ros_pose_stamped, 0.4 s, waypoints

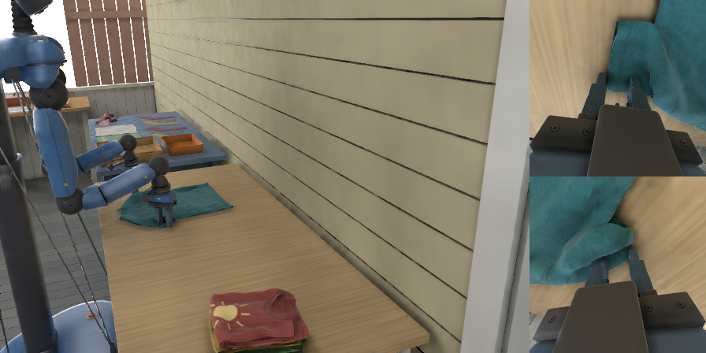R 400 -209 18, 0 0 -100, 74 -67 0, 32. L 345 183 19, 2 0 -100, -12 -99 0, 32. Base. Camera 141 -1859 753, 36 88 -33, 92 -39 -3
right_pose: {position: {x: 0.3998, y: -0.2087, z: 0.0177}, orientation: {x: 0.915, y: 0.404, z: 0.000, w: 0.000}}
right_gripper: {position: 0.0316}
left_pose: {position: {x: 0.3453, y: 0.1829, z: 0.0192}, orientation: {x: 0.998, y: -0.061, z: 0.009, w: 0.001}}
left_gripper: {position: 0.0320}
base: {forward: 0.0000, left: 0.0000, turn_left: 0.000}

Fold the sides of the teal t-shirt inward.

right_pose: {position: {x: 0.3999, y: -0.2087, z: 0.0139}, orientation: {x: 0.915, y: 0.404, z: 0.000, w: 0.000}}
left_pose: {position: {x: 0.3453, y: 0.1830, z: 0.0153}, orientation: {x: 0.998, y: -0.061, z: 0.009, w: 0.001}}
base: {forward: 0.0001, left: 0.0000, turn_left: 0.000}
